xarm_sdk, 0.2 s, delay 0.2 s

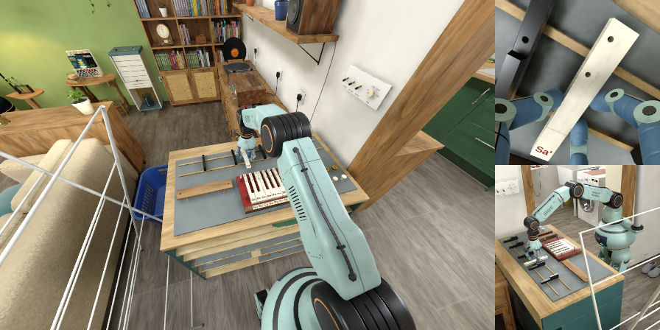R 658 39 33, 0 0 -100, 1 -100 0, 27, tips 0 -24 146, 17 12 146, -17 12 146. Base. Head -14 49. Camera 44 191 687, 64 -16 -75, -25 -97 0
arm.set_servo_cartesian([658.1, 38.8, 32.7, 179.9, -0.2, 0.4])
arm.set_gripper_position(162)
arm.move_thumb(0.0, -23.6, 146.3)
arm.move_index(17.2, 11.5, 145.7)
arm.move_middle(-16.9, 11.6, 145.9)
base.move(0.0, 0.0, 0.0)
head.move(-14.3, 48.8)

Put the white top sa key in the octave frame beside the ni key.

arm.set_servo_cartesian([658.1, 38.8, 46.7, 179.9, -0.2, 0.4])
arm.set_gripper_position(73)
arm.move_thumb(0.0, -17.7, 144.1)
arm.move_index(16.0, 7.5, 144.5)
arm.move_middle(-15.0, 7.5, 144.1)
base.move(0.1, 0.0, 0.0)
